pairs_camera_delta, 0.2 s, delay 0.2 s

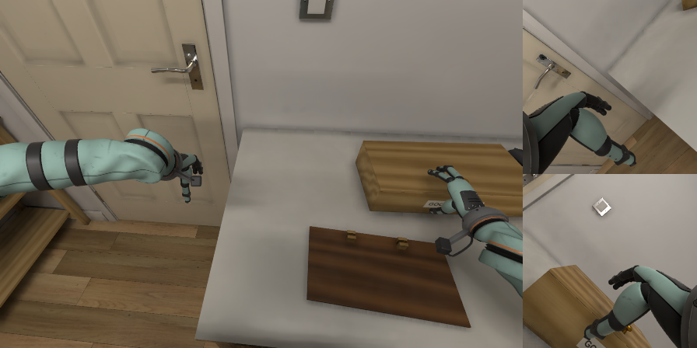R 397 40 561, 4 3 100, 4 -100 3, 76, tips 12 -5 104, 17 84 106, 3 84 106. L -165 24 589, 1 69 73, -10 72 -68, 76, tips 12 5 104, 18 -84 105, 3 -84 105. Base. Head 5 38. Camera 566, -1 -69 -73

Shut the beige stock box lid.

R: position x=-8 y=-3 z=-31 rotation rx=-3.6 ry=-0.2 rz=-0.1 grip=+5 thumb thumb_x=+0 thumb_y=-5 thumb_z=-1 index index_x=+0 index_y=+6 index_z=-1 middle middle_x=+0 middle_y=+5 middle_z=+0 | L: position x=+0 y=+0 z=+0 rotation rx=+0.0 ry=+0.0 rz=+0.0 grip=+4 thumb thumb_x=+0 thumb_y=+5 thumb_z=-1 index index_x=+0 index_y=-6 index_z=-1 middle middle_x=+0 middle_y=-5 middle_z=+0 | base forward=+0 left=+0 turn_left=+0.0
